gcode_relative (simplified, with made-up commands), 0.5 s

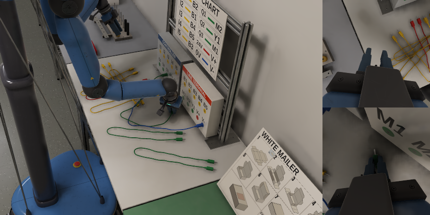R 525 -159 19, 29 30 -91, 72 -70 0, 11. L 425 367 176, 43 -26 -87, -52 -85 0, 26. Base. Camera -97 -1372 1182, 32 69 -65, 92 -38 5

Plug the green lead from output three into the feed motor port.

T1 G91 G1 X-27.4 Y8.4 Z65.0 A-0.1 B0.0 C-19.2 S0.0
